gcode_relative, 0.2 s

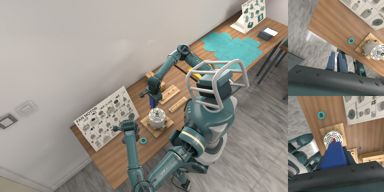R 372 24 1064, 0 0 -100, 96 -27 0, 42. L 321 331 1079, 0 0 -100, 10 -99 0, 9. Base. Camera -11 625 2147, 35 -46 -82, -83 -56 -4

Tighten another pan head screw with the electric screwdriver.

T1 G91 G1 X-11.0 Y11.0 Z0.2 A0.0 B0.0 C0.0 S31.9
T2 G91 G1 X0.0 Y0.0 Z0.0 A0.0 B0.0 C0.0 S9.3
